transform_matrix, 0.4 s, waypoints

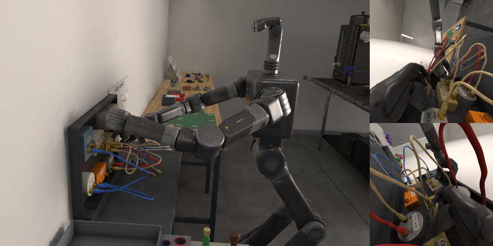R 617 125 993, 61 51 -60, -1 77 64, 0, tips 20 39 105, 19 55 107, 6 45 62, -10 43 56, -22 42 51. L 605 215 1084, 48 -52 -70, 36 85 -38, 13, tips 18 -27 106, 17 -67 107, 6 -43 75, -10 -41 66, -22 -39 59. Base. Camera 316 1443 1513, 2 -96 -29, -100 -4 4
right matrix: -0.791 -0.010 0.612 0.617 0.387 0.766 0.513 0.125 -0.474 0.642 -0.602 0.993; gripper: 0.000; thumb: 0.020 0.039 0.105; index: 0.019 0.055 0.107; middle: 0.006 0.045 0.062; ring: -0.010 0.043 0.056; little: -0.022 0.042 0.051
left matrix: -0.795 0.364 0.485 0.605 0.074 0.851 -0.519 0.215 -0.602 -0.377 -0.704 1.084; gripper: 0.013; thumb: 0.018 -0.027 0.106; index: 0.017 -0.067 0.107; middle: 0.006 -0.043 0.075; ring: -0.010 -0.041 0.066; little: -0.022 -0.039 0.059
base: 0.000 0.000 0.000

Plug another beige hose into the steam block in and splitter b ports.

right matrix: -0.785 0.004 0.620 0.621 0.400 0.767 0.501 0.120 -0.474 0.641 -0.603 0.991; thumb: 0.021 0.059 0.092; index: 0.023 0.035 0.093; little: -0.021 0.041 0.051
left matrix: -0.796 0.364 0.484 0.605 0.073 0.851 -0.519 0.215 -0.601 -0.378 -0.704 1.083; thumb: 0.017 -0.026 0.106; middle: 0.006 -0.043 0.074; ring: -0.010 -0.041 0.067; little: -0.021 -0.039 0.060
